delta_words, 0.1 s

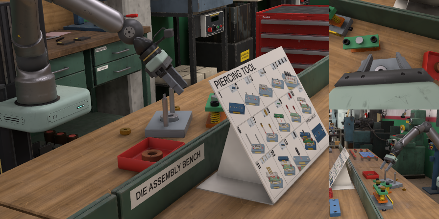R 28 414 1605, 63 77 -11, -17 0 -99, 67. Base. Camera 552, -2 29 96, 100 5 0

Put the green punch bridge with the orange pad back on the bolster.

R right 0 tipaway 0 B500502500
